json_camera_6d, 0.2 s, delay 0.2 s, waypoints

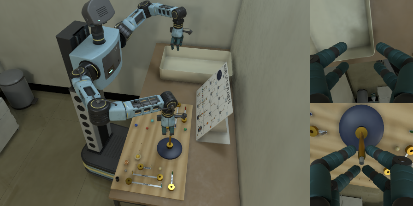R 62 145 1282, 1 70 71, 7 71 -70, 13, tips 19 -15 131, 19 14 132, -19 9 131, -19 -9 130. L 142 -373 1638, 0 70 71, -34 67 -66, 43, tips 19 30 131, 19 -29 131, -19 -29 131, -19 29 131. Base. Camera 1175, 0 -70 -71
{"right": {"position": [0.062, 0.145, 1.282], "rotation": [0.998, -0.051, 0.042, 0.066, 0.709, -0.702], "gripper": 0.013, "thumb": [0.019, -0.015, 0.131], "index": [0.019, 0.014, 0.132], "middle": [-0.019, 0.009, 0.131], "ring": [-0.019, -0.009, 0.130]}, "left": {"position": [0.142, -0.373, 1.638], "rotation": [0.940, 0.243, -0.240, -0.341, 0.668, -0.661], "gripper": 0.043, "thumb": [0.019, 0.030, 0.131], "index": [0.019, -0.029, 0.131], "middle": [-0.019, -0.029, 0.131], "ring": [-0.019, 0.029, 0.131]}, "base": [0.000, 0.000, 0.000]}

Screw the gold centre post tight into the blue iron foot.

{"right": {"position": [0.072, 0.156, 1.271], "rotation": [0.461, -0.635, 0.620, 0.887, 0.321, -0.330], "gripper": 0.015, "thumb": [0.019, -0.016, 0.131], "index": [0.019, 0.016, 0.131], "middle": [-0.019, 0.015, 0.131], "ring": [-0.019, -0.015, 0.130]}, "left": {"position": [0.142, -0.373, 1.637], "rotation": [0.940, 0.242, -0.240, -0.341, 0.669, -0.661], "gripper": 0.043, "thumb": [0.019, 0.030, 0.131], "index": [0.019, -0.029, 0.132], "middle": [-0.019, -0.029, 0.132], "ring": [-0.019, 0.029, 0.132]}, "base": [0.000, 0.001, 0.000]}
